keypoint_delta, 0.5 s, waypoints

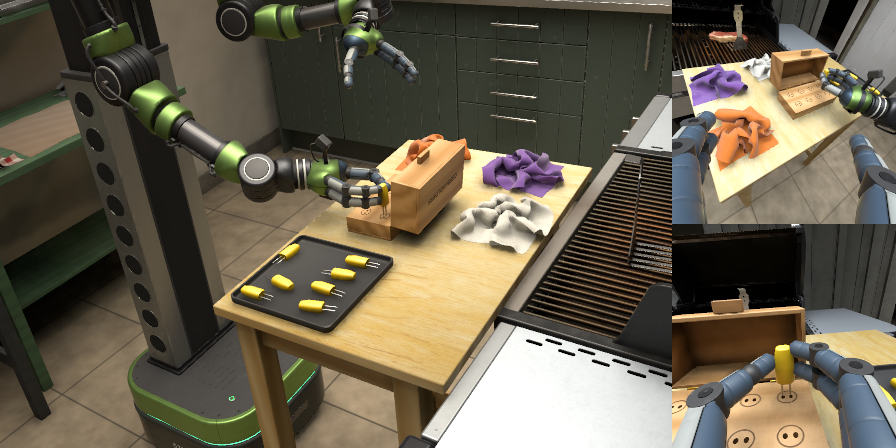R 10 602 1125, 81 5 -58, -58 -3 -81, 14, tips 0 -17 144, 12 14 146, -12 16 146. L 38 510 1456, 26 50 -83, -93 -12 -36, 126, tips 0 75 145, 12 -74 147, -12 -74 147. Base. Camera 687, -6 51 86, 99 11 0

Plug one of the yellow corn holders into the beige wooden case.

R501502501491500487507501511t500506498i500494498m500495498 L500500500 B500500500
